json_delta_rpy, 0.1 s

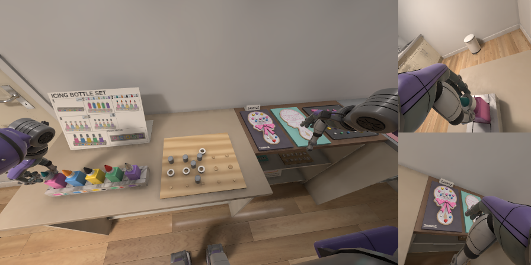R 332 -450 1062, 0 0 -100, 88 -48 0, 96, tips 15 -12 123, 21 106 124, 4 106 125, -13 107 122. L 385 535 941, 0 0 -100, 43 -90 0, 30, tips 15 -21 125, 24 -67 126, 6 -66 126, -10 -40 66. Base. Camera 83 -12 1430, 65 -10 -75, -15 -99 0

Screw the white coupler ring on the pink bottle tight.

{"left": {"grip": 0.28, "thumb": {"thumb_x": -0.1, "thumb_y": -2.7, "thumb_z": -0.4}, "index": {"index_x": -0.4, "index_y": 2.5, "index_z": -0.4}}}
